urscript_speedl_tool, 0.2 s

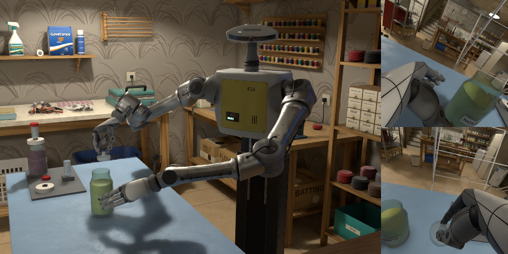R -352 479 1572, 6 93 -37, -98 -1 -19, 4, tips 16 36 134, 17 64 135, 7 49 68, -11 47 60. L -269 581 1370, -67 50 54, 63 0 78, 104, tips 9 10 133, 25 -112 135, 7 -113 135, -11 -113 131. Base. Camera 674, 0 23 97, 100 0 0

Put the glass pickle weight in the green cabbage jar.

speedl(in_tool([0.231, 0.021, -0.010, 0.11, 0.02, -0.17]), a=5) # right
rq_move(255) # right
set_thumb([0.000, 0.000, 0.000]) # right
set_index([0.000, 0.000, 0.000]) # right
set_middle([0.000, 0.000, 0.000]) # right
set_ring([0.000, 0.000, 0.000]) # right
speedl(in_tool([0.000, 0.000, 0.000, 0.00, 0.00, 0.00]), a=5) # left
rq_move(0) # left
set_thumb([0.000, 0.000, 0.000]) # left
set_index([0.000, 0.000, 0.000]) # left
set_middle([0.000, 0.000, 0.000]) # left
set_ring([0.000, 0.000, 0.000]) # left
set_base([0.000, 0.000, 0.00])
